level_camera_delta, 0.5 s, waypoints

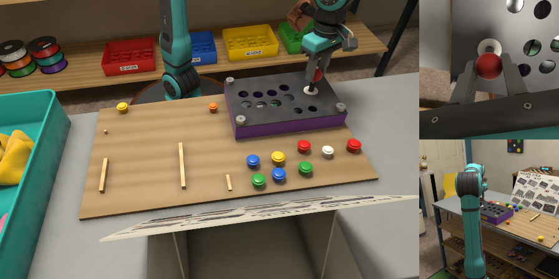R 261 480 641, 0 100 0, -85 0 -52, 33. Camera 610, -4 75 66, 100 6 0

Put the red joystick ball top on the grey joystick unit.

R500506500500506500488
